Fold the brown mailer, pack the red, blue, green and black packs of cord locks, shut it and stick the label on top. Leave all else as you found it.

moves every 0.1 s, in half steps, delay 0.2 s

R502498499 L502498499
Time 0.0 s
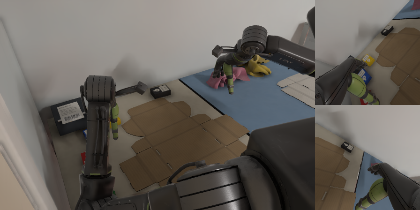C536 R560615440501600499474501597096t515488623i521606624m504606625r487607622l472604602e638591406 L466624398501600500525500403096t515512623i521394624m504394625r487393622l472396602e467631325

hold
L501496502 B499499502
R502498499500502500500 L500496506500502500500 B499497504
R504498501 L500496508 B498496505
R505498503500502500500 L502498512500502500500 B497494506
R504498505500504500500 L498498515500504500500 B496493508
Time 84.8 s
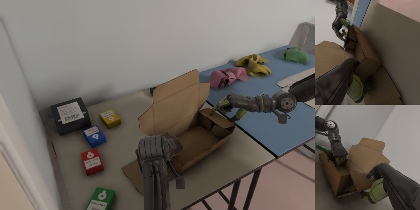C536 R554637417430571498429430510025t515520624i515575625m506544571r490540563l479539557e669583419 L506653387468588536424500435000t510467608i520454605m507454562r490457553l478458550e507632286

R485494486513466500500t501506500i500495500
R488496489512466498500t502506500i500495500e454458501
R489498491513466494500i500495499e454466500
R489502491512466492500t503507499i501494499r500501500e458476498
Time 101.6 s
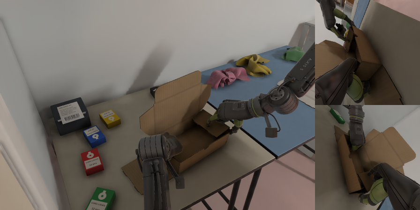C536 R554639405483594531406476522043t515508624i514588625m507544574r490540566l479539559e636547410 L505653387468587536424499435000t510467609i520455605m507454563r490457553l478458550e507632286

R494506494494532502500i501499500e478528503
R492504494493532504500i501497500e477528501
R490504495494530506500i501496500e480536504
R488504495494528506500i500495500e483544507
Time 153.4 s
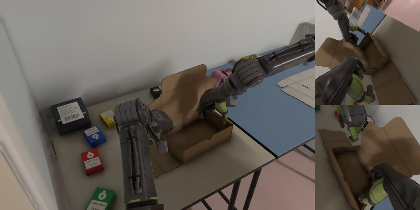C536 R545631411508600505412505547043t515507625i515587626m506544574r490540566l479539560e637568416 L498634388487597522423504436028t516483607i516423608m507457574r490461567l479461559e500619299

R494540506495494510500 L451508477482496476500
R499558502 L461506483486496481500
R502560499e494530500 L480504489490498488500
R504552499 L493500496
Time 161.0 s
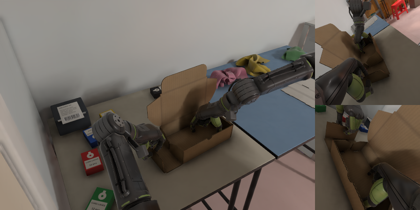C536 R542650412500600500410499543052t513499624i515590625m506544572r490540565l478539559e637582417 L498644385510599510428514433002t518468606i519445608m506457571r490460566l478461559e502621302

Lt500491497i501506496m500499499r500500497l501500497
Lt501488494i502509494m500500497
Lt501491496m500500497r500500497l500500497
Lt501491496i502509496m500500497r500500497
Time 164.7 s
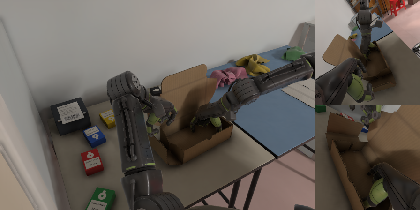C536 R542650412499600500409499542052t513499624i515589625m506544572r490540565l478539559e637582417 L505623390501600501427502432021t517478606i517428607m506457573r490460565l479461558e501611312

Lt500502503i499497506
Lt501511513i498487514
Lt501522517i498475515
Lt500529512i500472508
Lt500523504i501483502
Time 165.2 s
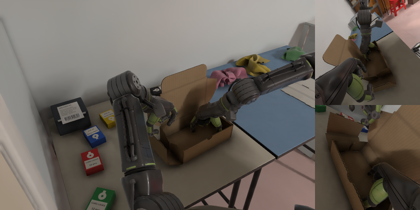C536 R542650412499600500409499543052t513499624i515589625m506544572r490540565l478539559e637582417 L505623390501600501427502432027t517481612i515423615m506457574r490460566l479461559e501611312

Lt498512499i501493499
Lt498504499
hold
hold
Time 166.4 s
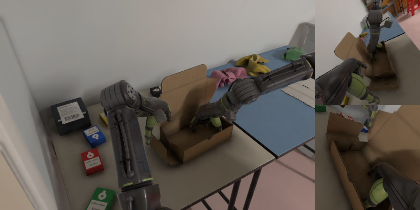C536 R542650412499600500409499543052t513499624i515589625m506544572r490540565l478539559e637582417 L502621389509599511443515419063t515507624i515401626m506456574r490460566l479461560e500616305

L486492494514468485500t500501498i500496498m500500501r500500501l500501501
L486492494514468485500t500496499i500501498m500500501
L486492494514468485500t500502498i500498497
L486492494515468487500t500497500i500502498m500500501
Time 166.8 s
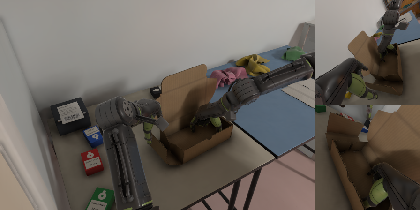C536 R542650412499600500409499543052t513499624i515589625m506544572r490540565l478539559e637582417 L499619387517595527469531410050t516498625i515410628m506457573r490460565l478461559e501623295

L488494493515468487500t500496500
L488500493517470486500t500495500i500505500
L489518491518470490500t500496500
L491538490519470494500t500496500i500505500
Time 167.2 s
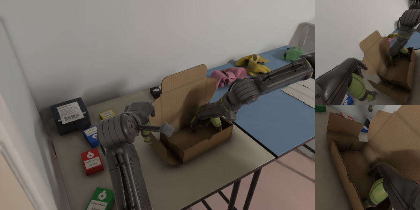C536 R542650412499600500409499543052t513499624i515589625m506544572r490540565l478539559e637582417 L496617386518590540492542409047t516496625i515410625m506457574r490460566l478461559e503627289

L490558488520470498500t500496500i500505500
L492568488520472502500i500505500
L495558489516478504500t500497500
L496540493511484503500t500497500i500503500
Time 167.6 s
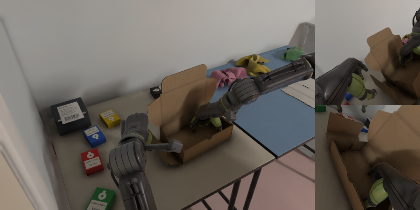C536 R542650412500600500410499543052t513499624i515589625m506544572r490540565l478539559e637582417 L494624384512582556514554417039t516491625i515416625m506457574r490460566l478461559e513638279

L498520499t500490499i500510499m500500498r500500498l501499498
Lt500498500i500503500m500500499r500501500l501499500
Lt500501500i500497500m500500501r500500501
Lm500500501l500500501
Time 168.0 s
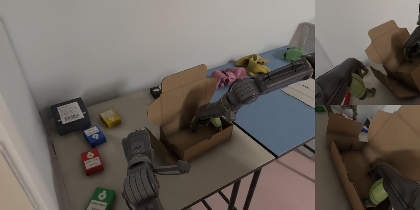C536 R542650412500600500410499543052t513499624i515589625m506544572r490540565l478539559e637582417 L492633382504577564523562425031t515486624i515423625m506457574r490460565l479461559e522645273

hold
hold
L504510505
L509520508
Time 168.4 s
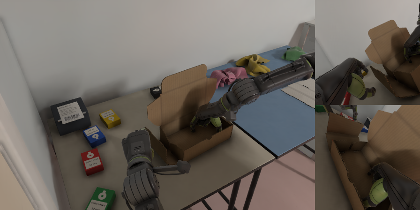C536 R542650412500600500410499543052t513499624i515589625m506544572r490540565l478539559e637582417 L492633382504577564523562425033t515486624i515420625m506457574r490460566l479461559e522645273

L514534512
L520540517
L528536523
L533524525502502499500
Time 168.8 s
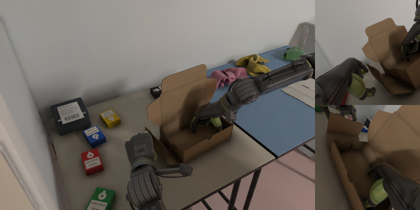C536 R542650412500600500410499543052t513499624i515589625m506544572r490540565l478539559e637582417 L494638384504577564523562425033t515486624i515420625m506457574r490460566l479461559e524646273

L537506524504508501500
L538492522505516503500t500498500i500501500
L531484518506526505500t500493500i501507500m500500499r500500499
L522484512508534506500t500488499i501513499m500500497r500500497l500500498e463478501
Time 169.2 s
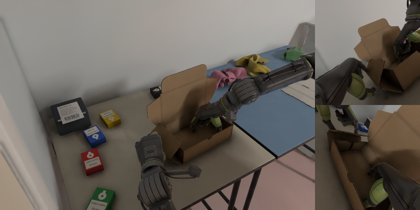C536 R542650412500600500410499543052t513499624i515589625m506544572r490540565l478539559e637582417 L501641388505575566520564426034t515486624i514417625m506457574r490460566l479461559e528649274

L517488507506536506500t501484497i502518498m500500497
L515490508506536505500t501489498i502513498m500500497r500500497l501500497
L514490506506536506500t499507501i500498501m500500502r500500502l500500502
L514490506507536510500t499508502i499495502m500500502r500500502l500500502
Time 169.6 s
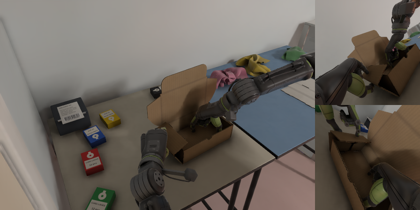C536 R542650412500600500410499543052t513499624i515589625m506544572r490540565l478539559e637582417 L507637390518572567499568427015t515473623i515429624m506457571r490460564l479461558e522645275

L516490505508534512500t500508502m500500502
L516492505506534513500t501500500i500501500m500500502r500500501
L516496505504534513500t502493499i501507499m500500501r500500499
L514498506502534512500i501506499m500500498r500500498l500500498
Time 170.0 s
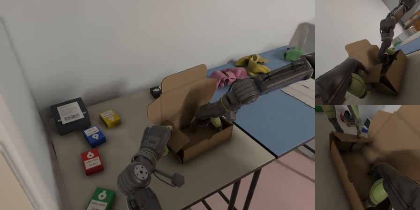C536 R542650412500600500410499543052t513499624i515589625m506544572r490540565l478539559e637582417 L511635390530570565476571434025t514482625i515425626m506457573r490460565l479461559e518642280

L512498507500534513500m500500497r500500497
L510498505498534513500t501493499i500504499m500500497l501500497
L510500505496534514500t501492499i500505499m500500497r500499498l501499498
L510500505495530516500i500505499m500500497r500499498l501499498
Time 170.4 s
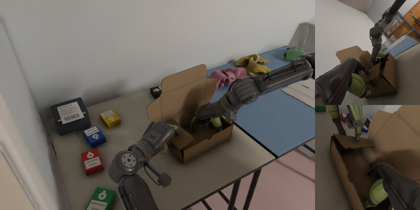C536 R542650412500600500410499543052t513499624i515589625m506544572r490540565l478539559e637582417 L514635391538572557453569445018t514477624i516431625m506457571r490460563l478461557e514639288

L508502506491526519500t501494499i500505499m500500497r500499497l500499498
L508504506486524523500t501495499l500500498
L508510506485518526500t501495499m500499498r499499498l500500498
L508514506484512528500i501503500
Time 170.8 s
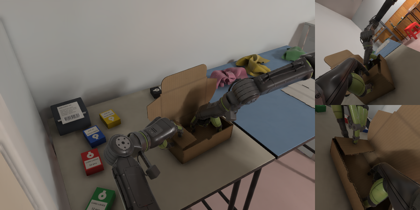C536 R542650412500600500410499543052t513499624i515589625m506544572r490540565l478539559e637582417 L516635391540580545433559454012t514472624i515435624m506457567r490459560l479459554e509633296

L507520504482506529500i501503500m500499500l500500501
L506524506481500527500m500500502r500500501
L506526506480496525500i501503499m500500503r500501502l500501502
L504524507482496524500t500497500r500501502
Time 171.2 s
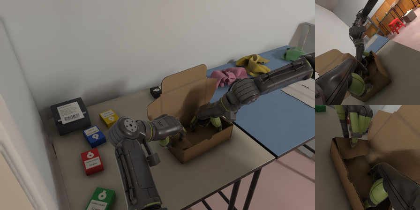C536 R542650412500600500410499543052t513499624i515589625m506544572r490540565l478539559e637582417 L516638391525591532420538454009t514470623i516436624m507456566r490458559l478459554e506627301

L504520507484496524500t500496500m500500502r500500502l501500501
L504516505486494521500t501495499i500503499r500500501l501500501
L503512503485494519500t501493499i500505500
L501510504487496519500t501492498i500505499
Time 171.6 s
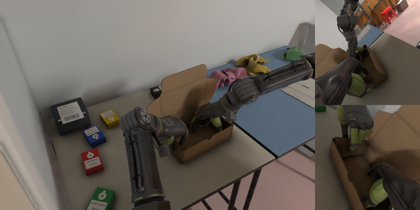C536 R542650412500600500409499543052t513499624i515589625m506544572r490540565l478539559e637582417 L516642391507597521416517449008t514470624i516437624m507456569r490459561l479460555e504624303

L501510504490496516500t501492498i500507499m500500499r500500499l500500499
L501510504491496511500t501490498i501509498
L499510502494498506500t501489497i501509498
L498512501t502488496i502510497m500500499
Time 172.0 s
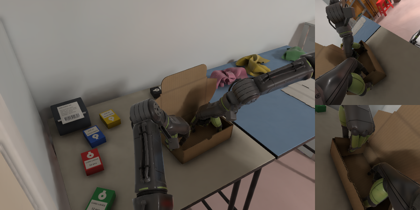C536 R542650412500600500409500543052t513500624i515590625m506544572r490540565l478539559e637582417 L516642391494599514416503446006t514469623i516439624m507456569r490459561l479460555e503621306

Lt502487496i502511497r500499499
L498512501t502486496l501499499
L498514501t503485496i502513496m500500499
Lt503484495i502514495r500500499
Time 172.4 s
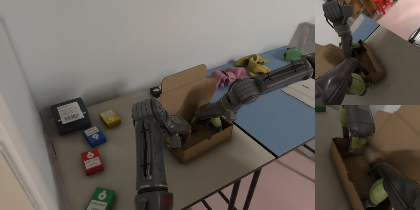C536 R542650412500600500409500543052t513500624i515590625m506544572r490540565l478539559e637582417 L516642391492599512416500446005t514468623i516439624m507456568r490459560l478460555e503621306

L498514501
Lt503483494i502515494m500500499r500500499l500500499
L496514501t503481493i503516494r500500499
hold
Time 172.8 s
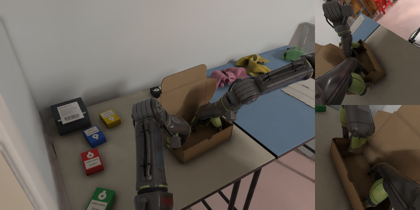C536 R542650412500600500409500543052t513500624i515590625m506544572r490540565l478539559e637582417 L516643391492599512416500446004t514467623i516440624m507456567r490458559l479459554e503621306

L498514501t503480493i503518493m500499499r500499499
Lt503480492i502519492m500499498r500499499l500499499
Lt503479492i502520492r500499499
Lt503478491i502521491r500500499
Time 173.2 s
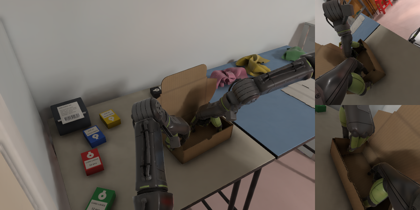C536 R542650412500600500409500543052t513500624i515590625m506544572r490540565l478539559e637582417 L516643391492599512416500446003t515466623i517440624m507455566r490458558l479459553e503621306

Lt504477491i504522491l500500499
Lt504476490i504523490m500500499r499500499
hold
Lt504475489i504524489r500499499
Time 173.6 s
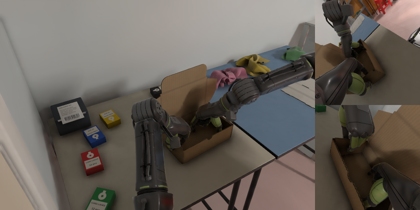C536 R542650412500600500410500543052t513500624i515590625m506544572r490540565l478539559e637582417 L516643391492599512416500446003t514466623i516440624m507455564r490458557l478459552e503621306

hold
hold
L502512499499500498500
L500510500501500498500
L500506500502502493500
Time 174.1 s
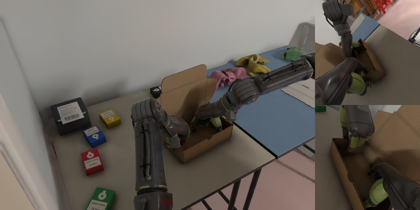C536 R542650412500600500410499543052t513499624i515590625m506544572r490540565l478539559e637582417 L515643391492599512416500445002t515465622i518441624m507455563r490457557l478459552e503621306

L500504500503502491500
L500502500507502489500t504476490m500500499r500500499l500499499
L499500498509502487500
L498500499508502485500
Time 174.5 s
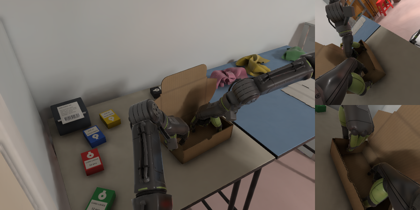C536 R542650412500600500409499543052t513499624i515589625m506544572r490540565l478539559e637582417 L515643391496599514416504446001t515464622i518440624m507455563r490457557l478459552e503621305

L498500501510502484500
L500500500509502487500t504478490i502526487
L502500499506502492500
hold
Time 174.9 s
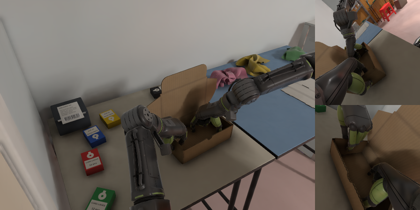C536 R542650412499600500409499542053t513499624i515589625m506544572r490540565l478539559e637582417 L515643391506598520416516448001t515463622i518440624m507455563r490457556l478458551e504623303

L502500501
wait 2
L502500501503500495500t504482493i502522490
L500502500505502490500t504485494i501520491
L499504498508502485500t503486495i499519492
